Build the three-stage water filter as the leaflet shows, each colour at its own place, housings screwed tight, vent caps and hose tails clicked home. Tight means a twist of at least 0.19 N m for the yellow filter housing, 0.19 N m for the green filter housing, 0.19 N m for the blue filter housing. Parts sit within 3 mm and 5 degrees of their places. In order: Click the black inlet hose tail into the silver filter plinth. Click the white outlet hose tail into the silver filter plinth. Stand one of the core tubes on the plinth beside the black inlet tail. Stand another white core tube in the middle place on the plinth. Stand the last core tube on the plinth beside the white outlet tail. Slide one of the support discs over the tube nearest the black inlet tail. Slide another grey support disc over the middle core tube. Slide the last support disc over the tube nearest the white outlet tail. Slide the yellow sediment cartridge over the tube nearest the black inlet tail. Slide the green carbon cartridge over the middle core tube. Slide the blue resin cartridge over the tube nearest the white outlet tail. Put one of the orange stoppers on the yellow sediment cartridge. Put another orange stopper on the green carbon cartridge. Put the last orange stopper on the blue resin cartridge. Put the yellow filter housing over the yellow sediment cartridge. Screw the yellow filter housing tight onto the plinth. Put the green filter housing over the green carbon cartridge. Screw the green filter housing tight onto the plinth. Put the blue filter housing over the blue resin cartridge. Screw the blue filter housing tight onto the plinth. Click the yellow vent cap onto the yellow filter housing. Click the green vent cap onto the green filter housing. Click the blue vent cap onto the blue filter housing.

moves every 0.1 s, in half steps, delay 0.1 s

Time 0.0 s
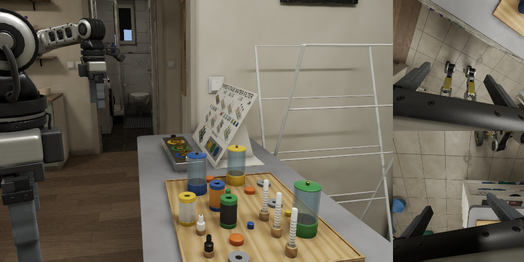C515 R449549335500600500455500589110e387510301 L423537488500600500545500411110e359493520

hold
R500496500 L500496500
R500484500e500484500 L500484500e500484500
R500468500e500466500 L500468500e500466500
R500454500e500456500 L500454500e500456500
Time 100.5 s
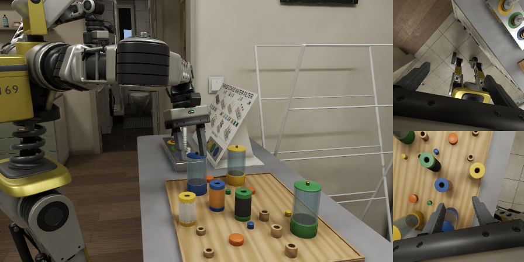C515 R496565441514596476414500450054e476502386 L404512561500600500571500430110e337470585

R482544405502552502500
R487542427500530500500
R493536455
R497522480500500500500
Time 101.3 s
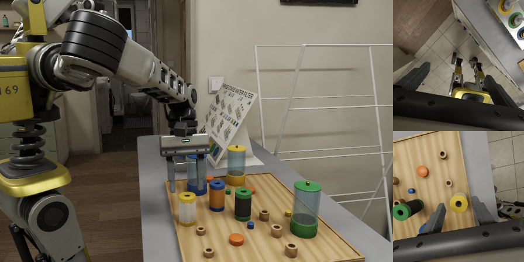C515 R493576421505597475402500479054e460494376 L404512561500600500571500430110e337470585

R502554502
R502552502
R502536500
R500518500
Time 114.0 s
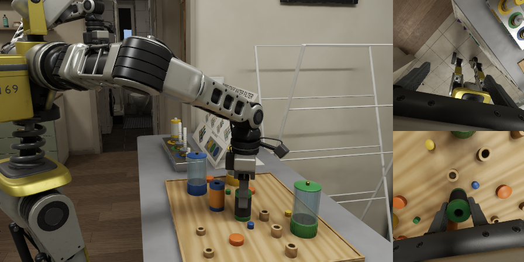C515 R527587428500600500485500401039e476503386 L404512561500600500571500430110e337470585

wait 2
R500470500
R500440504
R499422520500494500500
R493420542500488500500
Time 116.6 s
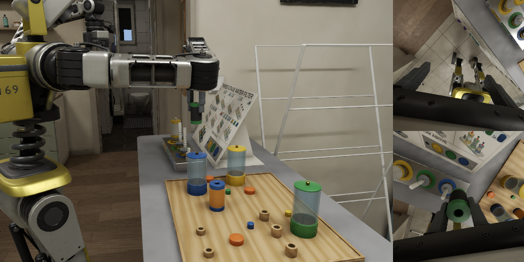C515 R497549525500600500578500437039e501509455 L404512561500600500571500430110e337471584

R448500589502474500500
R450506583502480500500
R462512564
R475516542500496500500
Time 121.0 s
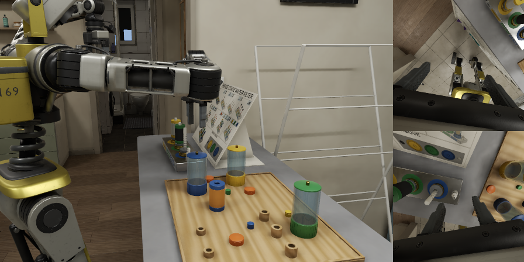C515 R499559511500600501561500420055e502514442 L404512561500600500571500430110e337471584

R529506400498530500500
R527506400500532500500
R523506399500532500500
R521506397500532500500
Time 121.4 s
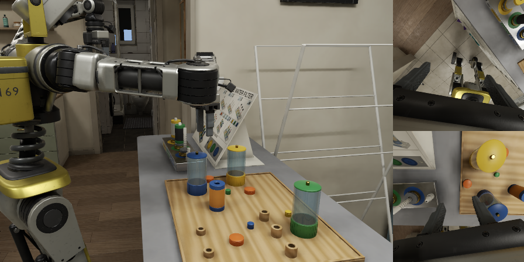C515 R506560489501600500540500408055e499513420 L404512561500600500571500430110e337471584

R519506397500532502500
R515506397498530502500
R513508399498530500500
R511516401500530500500
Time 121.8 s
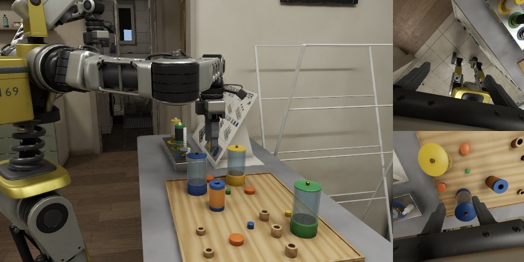C515 R510562466500600500517500401055e489510400 L404512561500600500571500430110e337471584

R507528400500528500500
R506542408500522500500
R505554422498514500500e455486461
R504552446498506500500
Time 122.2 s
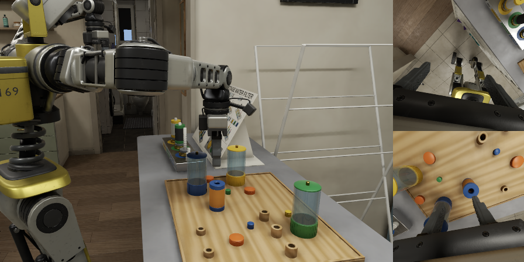C515 R511569446500600500498500400055e476504385 L404512561500600500571500430110e337471584

R502542468500502500500
R499524486
R498508496
hold
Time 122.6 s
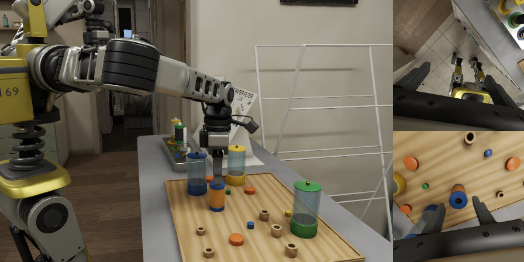C515 R512577440500600500496500400055e472503382 L404512561500600500571500430110e337471584

hold
R502526500
R502550500
R502550500
R500536502
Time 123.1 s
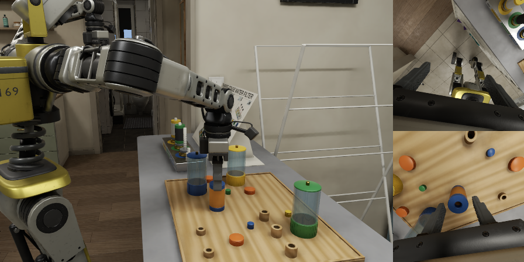C515 R512582439500600500496500400055e473503383 L404512561500600500571500430110e337471584

R500518500
hold
R500500500
R500500500500500500479
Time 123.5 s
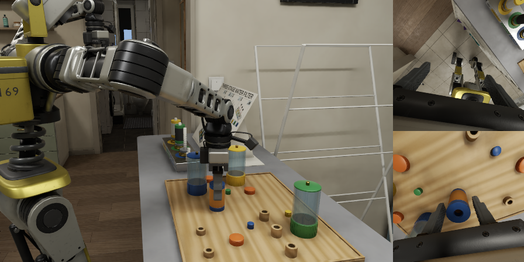C515 R512587440500600500496500400055e475504384 L404512561500600500571500430110e337471584

hold
hold
hold
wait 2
R500470500
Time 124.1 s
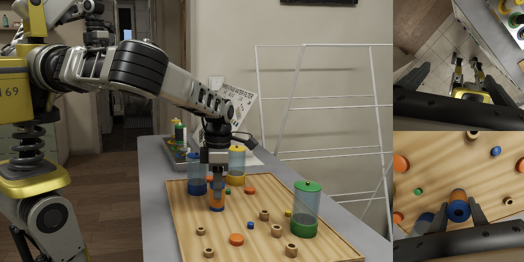C515 R512587440500600500496500400039e475504384 L404512561500600500571500430110e337471584

R500440504
R499416516500494500500
R498406532500488500500
R497406548500486500500
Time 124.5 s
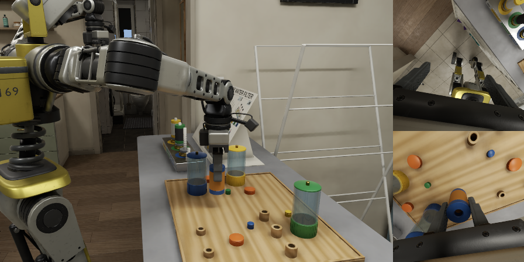C515 R512573442500600500499500400039e473503383 L404512561500600500571500430110e337471584

R496412560500482500500
R495424572500476500500
R492440584500472502500
R490462596500468502500
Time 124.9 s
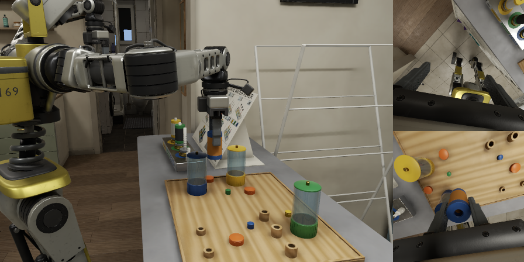C515 R511555456501600500515500401039e479505388 L404512561500600500571500430110e337471584

R487480603500466500500
R483490607500466498500e560514588
R479494607500466500500e552510596
R475494605500464500500e544508597
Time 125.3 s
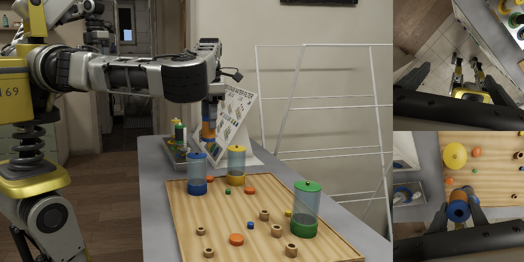C515 R507550478500600500540500408039e493510406 L404512561500600500571500430110e337471584

R471496604500464500500e535504599
R469496602502464500500e527502602
R465494602502466500500e519502602
R461492600502466500500e511500601
